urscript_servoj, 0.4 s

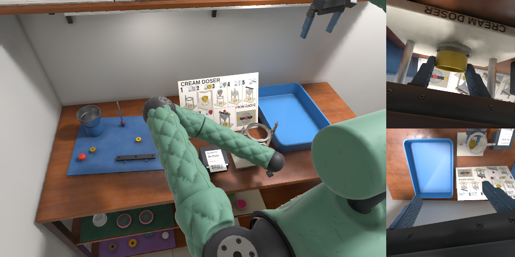R joints 129 65 -93 113 -61 113 -126, 584 -378 599, 0 0 -100, 0 100 0, 110. L joints 86 1 -119 122 24 -91 121, 528 -215 49, 74 -19 -65, 25 97 0, 55. Torso joints 715. Base. Camera 16 380 1004, 59 -30 -75, -41 -91 4
servoj([2.2432, 1.1360, -1.6153, 1.9770, -1.0709, 1.9638, -2.2071]) # right
rq_move(0) # right
servoj([1.4993, 0.0148, -2.0816, 2.1302, 0.4254, -1.5939, 2.1118]) # left
rq_move(129) # left
set_torso([0.715])
set_base([0.000, 0.000, 0.0000])

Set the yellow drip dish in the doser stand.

servoj([1.5012, 0.0132, -2.0867, 2.1275, 0.4145, -1.5978, 2.1129]) # left
rq_move(151) # left
